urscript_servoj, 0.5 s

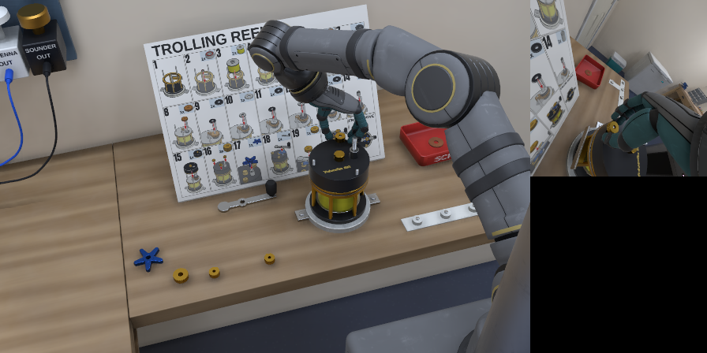R joints -1 58 37 60 -54 102 145, 533 75 961, 0 0 -100, -34 -94 0, 25, tips 15 20 105, 20 58 105, 5 58 105. Torso joints 578. Base. Camera -220 350 1658, 70 -13 -70, -23 -97 -6
servoj([-0.0126, 1.0039, 0.6500, 1.0392, -0.9395, 1.7888, 2.5252])
rq_move(175)
set_thumb([0.015, 0.020, 0.105])
set_index([0.020, 0.058, 0.105])
set_middle([0.005, 0.058, 0.105])
set_torso([0.578])
set_base([0.000, 0.000, 0.0000])

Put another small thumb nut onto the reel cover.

servoj([-0.0199, 0.9579, 0.6510, 0.9989, -0.9256, 1.8494, 2.4777])
rq_move(171)
set_thumb([0.013, 0.020, 0.105])
set_index([0.020, 0.059, 0.105])
set_middle([0.005, 0.059, 0.105])
